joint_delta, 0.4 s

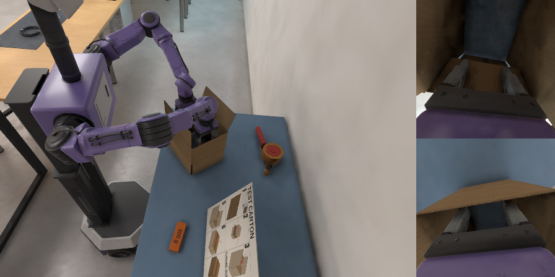R joints 110 10 54 82 90 79 101, 538 -45 171, 4 -9 -100, -89 -46 1, 76. L joints 114 36 55 111 81 74 -16, 456 117 171, 2 -4 -100, -89 -46 0, 76. Torso joints 795. Base. Camera 419 -774 1054, 11 64 -76, 99 -11 6

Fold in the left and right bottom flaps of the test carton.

R489469502439505518397500 L515499495513497526571500 B500500500
